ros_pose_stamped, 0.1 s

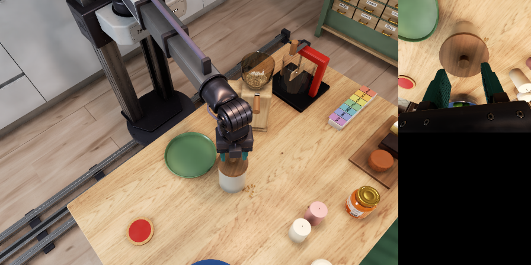R 773 -154 197, 0 0 -100, 64 77 0, 49. Camera 1071 -463 954, -46 31 -83, 65 75 -8
pose: {position: {x: 0.7734, y: -0.1539, z: 0.1965}, orientation: {x: 0.340, y: 0.940, z: -0.001, w: 0.000}}
gripper: {position: 0.0492}

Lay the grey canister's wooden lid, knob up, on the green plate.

pose: {position: {x: 0.7734, y: -0.1539, z: 0.1686}, orientation: {x: 0.340, y: 0.940, z: -0.001, w: 0.000}}
